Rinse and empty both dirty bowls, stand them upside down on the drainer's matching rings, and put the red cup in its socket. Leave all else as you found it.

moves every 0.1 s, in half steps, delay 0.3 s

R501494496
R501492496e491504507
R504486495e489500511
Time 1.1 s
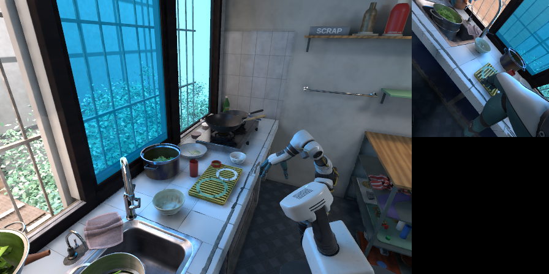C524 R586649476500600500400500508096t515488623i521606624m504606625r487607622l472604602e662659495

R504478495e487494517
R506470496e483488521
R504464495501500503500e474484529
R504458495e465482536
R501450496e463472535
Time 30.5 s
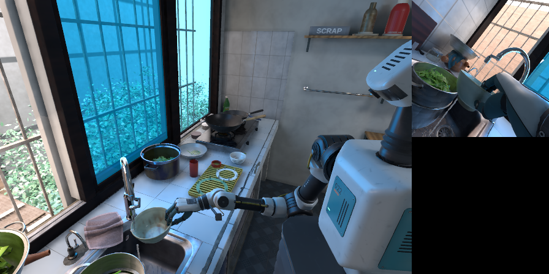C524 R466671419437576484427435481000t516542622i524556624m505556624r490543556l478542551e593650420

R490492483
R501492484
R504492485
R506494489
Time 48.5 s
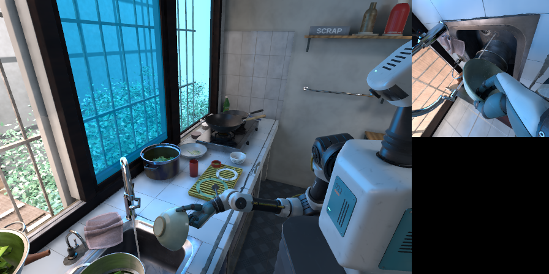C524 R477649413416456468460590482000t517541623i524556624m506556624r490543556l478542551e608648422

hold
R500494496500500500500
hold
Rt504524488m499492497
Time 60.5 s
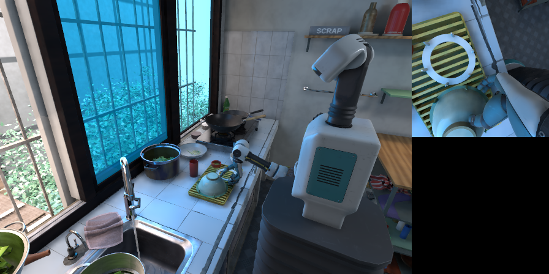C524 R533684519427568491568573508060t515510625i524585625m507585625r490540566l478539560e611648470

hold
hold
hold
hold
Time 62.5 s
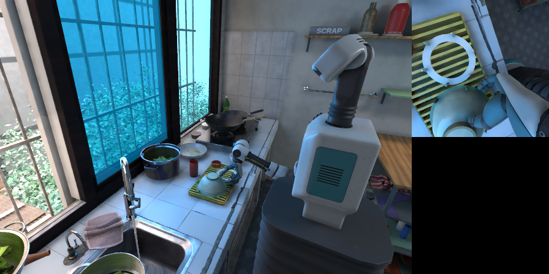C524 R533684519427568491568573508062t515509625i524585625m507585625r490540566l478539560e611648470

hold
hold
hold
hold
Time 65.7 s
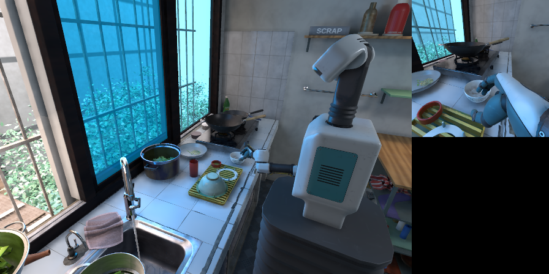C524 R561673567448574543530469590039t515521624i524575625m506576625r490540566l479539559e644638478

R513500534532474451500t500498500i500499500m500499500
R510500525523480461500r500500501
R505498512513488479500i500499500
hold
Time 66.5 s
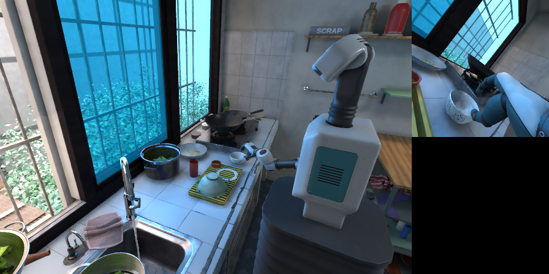C524 R567674581475575561472434570036t515521624i524572625m506572625r490540566l479539560e645632486

hold
hold
hold
hold
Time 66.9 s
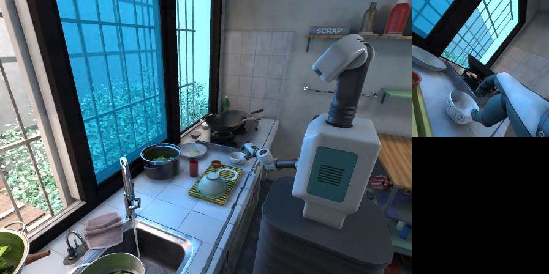C524 R567674581475575561472434570036t515521624i524572625m506572625r490540566l479539560e645632486

hold
hold
hold
hold
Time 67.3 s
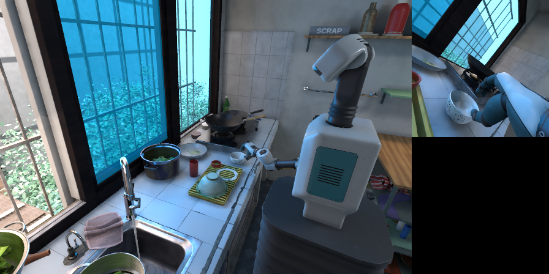C524 R567674581475575561472434570036t515521624i524572625m506572625r490540566l479539560e645632486

hold
hold
hold
hold
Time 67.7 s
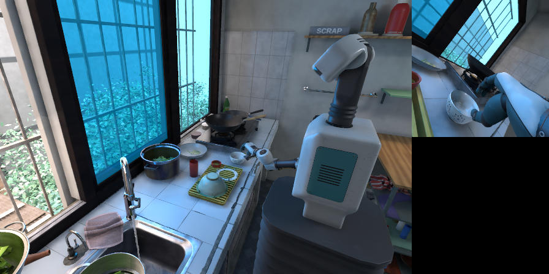C524 R567674581475575561472434570036t515521624i524572625m506572625r490540566l479539560e645632486

hold
hold
hold
hold
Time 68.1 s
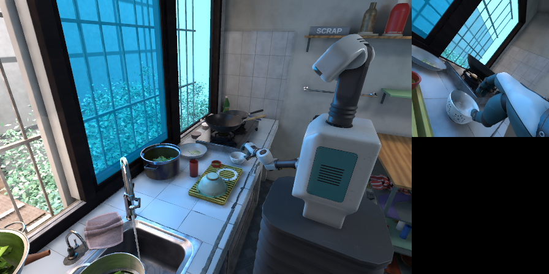C524 R567674581475575561472434570036t515521624i524572625m506572625r490540566l479539560e645632486

hold
hold
hold
hold
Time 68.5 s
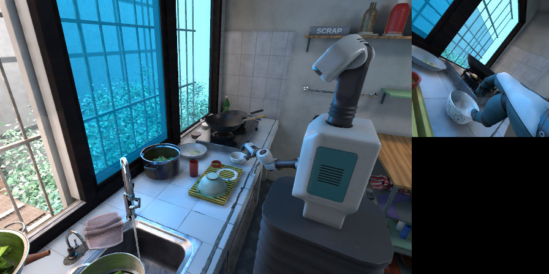C524 R567674581475575561472434570036t515521624i524572625m506572625r490540566l479539560e645632486

hold
hold
hold
hold
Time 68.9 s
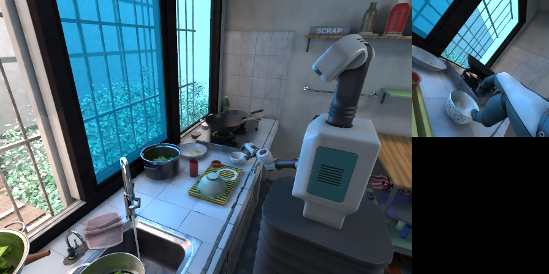C524 R567674581475575561472434570036t515521624i524572625m506572625r490540566l479539560e645632486

hold
hold
hold
hold
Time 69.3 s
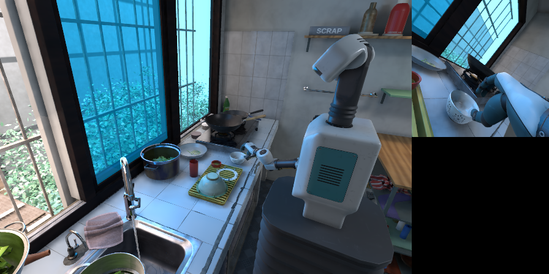C524 R567674581475575561472434570036t515521624i524572625m506572625r490540566l479539560e645632486

hold
hold
hold
hold
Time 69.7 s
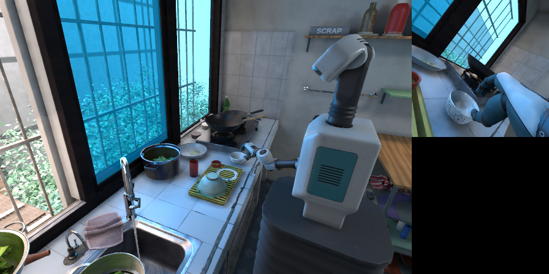C524 R567674581475575561472434570036t515521624i524572625m506572625r490540566l479539560e645632486

hold
hold
hold
hold
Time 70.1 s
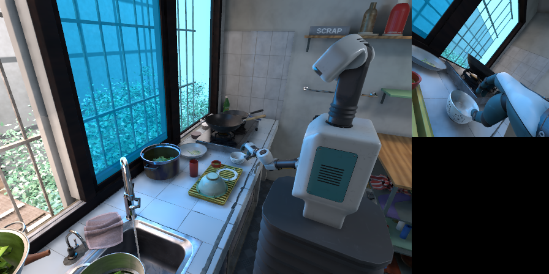C524 R567674581475575561472434570036t515521624i524572625m506572625r490540566l479539560e645632486

hold
hold
hold
hold
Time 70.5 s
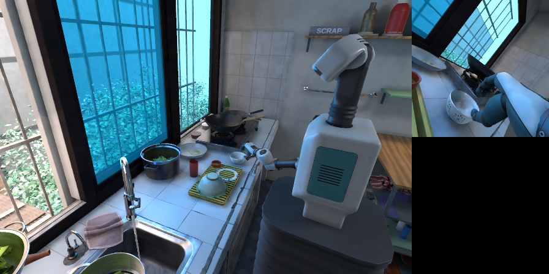C524 R567674581475575561472434570036t515521624i524572625m506572625r490540566l479539560e645632486

hold
hold
hold
hold
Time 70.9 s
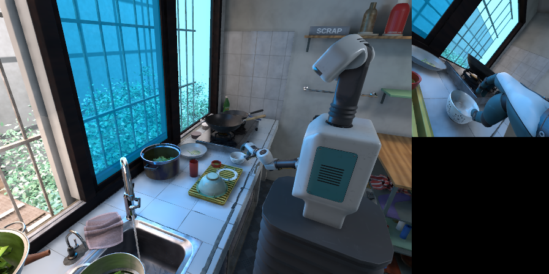C524 R567674581475575561472434570036t515521624i524572625m506572625r490540566l479539560e645632486

hold
hold
hold
hold
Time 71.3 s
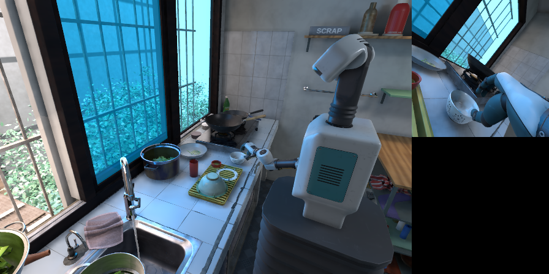C524 R567674581475575561472434570036t515521624i524572625m506572625r490540566l479539560e645632486

hold
hold
hold
hold
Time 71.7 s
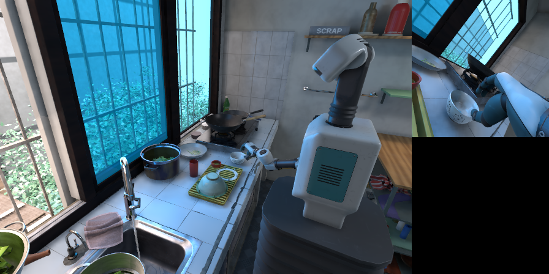C524 R567674581475575561472434570036t515521624i524572625m506572625r490540566l479539560e645632486

hold
R498498499
R496510502
R493526508
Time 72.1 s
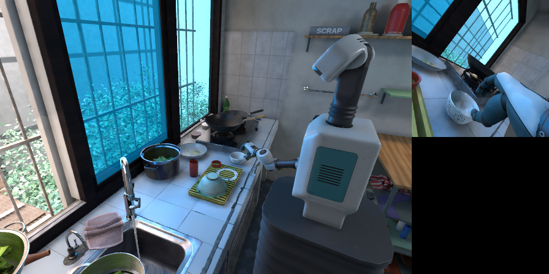C524 R567674581475575561472434570036t515521624i524572625m506572625r490540566l479539560e645632486

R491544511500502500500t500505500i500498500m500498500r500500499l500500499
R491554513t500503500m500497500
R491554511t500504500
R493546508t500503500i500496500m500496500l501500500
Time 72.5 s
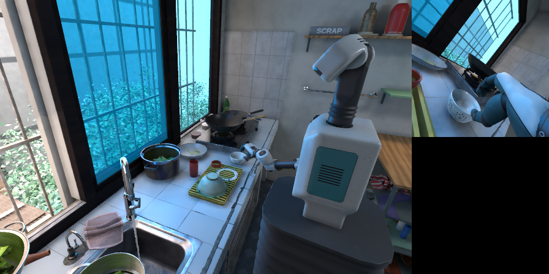C524 R567678583475575561472434570036t515521624i524572625m506572625r490540566l479539560e641634486

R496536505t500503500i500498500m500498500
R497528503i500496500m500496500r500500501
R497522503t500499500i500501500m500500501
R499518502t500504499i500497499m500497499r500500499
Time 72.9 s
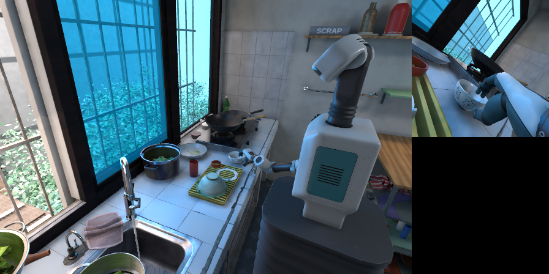C524 R565688585476575561473434570028t515525624i524569625m506569625r490540566l479539559e634637486

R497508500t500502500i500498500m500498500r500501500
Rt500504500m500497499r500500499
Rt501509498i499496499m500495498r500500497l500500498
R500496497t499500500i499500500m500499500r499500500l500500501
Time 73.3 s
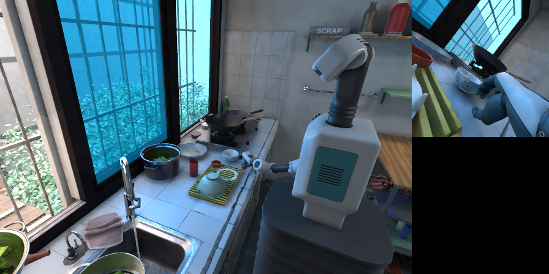C524 R565694586476575561473434570024t515527624i524567625m506566625r490540566l479539559e630637487

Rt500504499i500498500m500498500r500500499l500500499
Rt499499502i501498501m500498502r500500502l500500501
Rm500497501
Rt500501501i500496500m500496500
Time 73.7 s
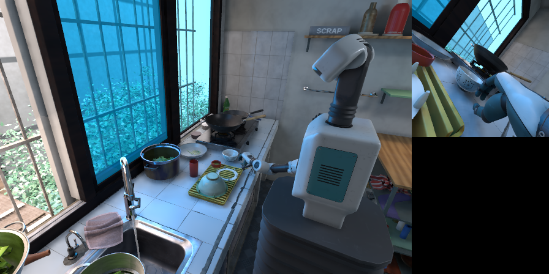C524 R565694586476575561473434570013t516534623i523563624m506562624r490540564l479539558e629637488

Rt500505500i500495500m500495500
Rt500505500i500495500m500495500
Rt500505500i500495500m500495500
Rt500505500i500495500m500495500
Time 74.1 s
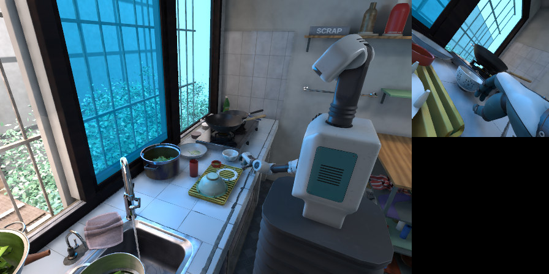C524 R565695586476575561473434570012t515533625i524561625m506559625r490540566l479539559e629637488

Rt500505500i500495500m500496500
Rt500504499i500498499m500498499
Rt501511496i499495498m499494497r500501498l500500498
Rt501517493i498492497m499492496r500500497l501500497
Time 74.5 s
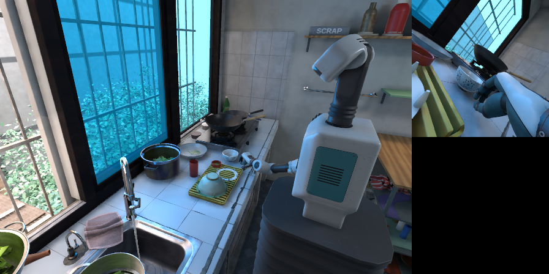C524 R565695586476575561473434570000t515539625i524555626m506553625r490540566l479539559e629637488

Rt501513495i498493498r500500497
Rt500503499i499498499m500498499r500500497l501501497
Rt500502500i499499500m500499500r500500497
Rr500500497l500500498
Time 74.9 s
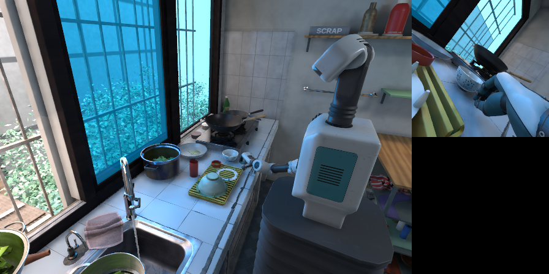C524 R565695586476575561473434570000t515544624i524551625m506550625r490541564l479539558e629637488

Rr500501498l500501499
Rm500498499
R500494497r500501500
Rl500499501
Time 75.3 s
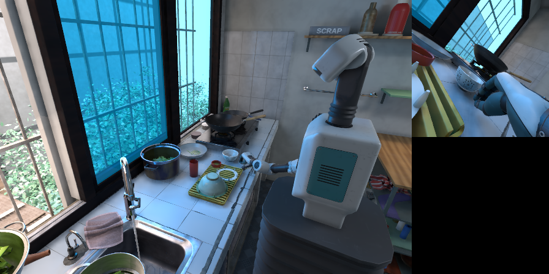C524 R565695586476575561473434570000t515542624i523552626m506550625r490540561l479540555e629637488

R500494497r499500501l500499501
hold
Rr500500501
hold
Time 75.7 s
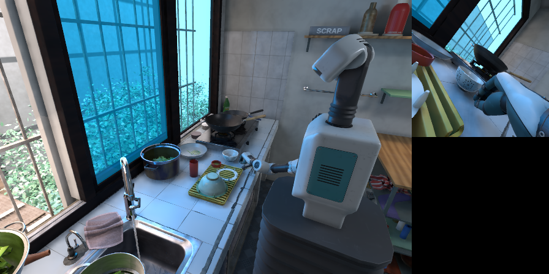C524 R565694586476575561473434570000t515542625i523552626m506550625r490541560l479541554e629637488

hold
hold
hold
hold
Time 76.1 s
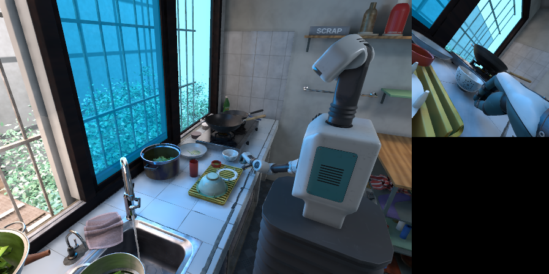C524 R565694586476575561473434570000t515542625i523552626m506550625r490541561l479540555e630637488

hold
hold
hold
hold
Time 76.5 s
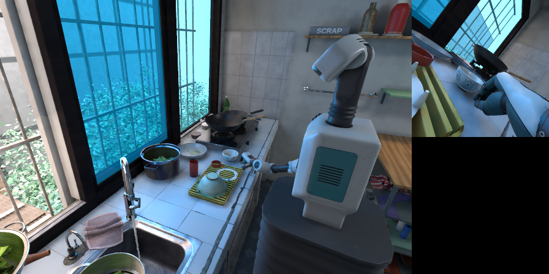C524 R565694586476575561473434570000t515542625i523552626m506550625r490541561l479540555e630637488

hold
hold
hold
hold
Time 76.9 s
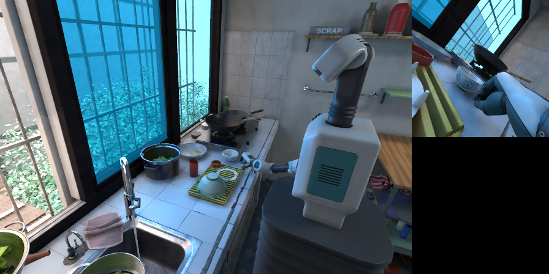C524 R565694586476575561473434570000t515542625i523552626m506550625r490541561l479540555e630637488

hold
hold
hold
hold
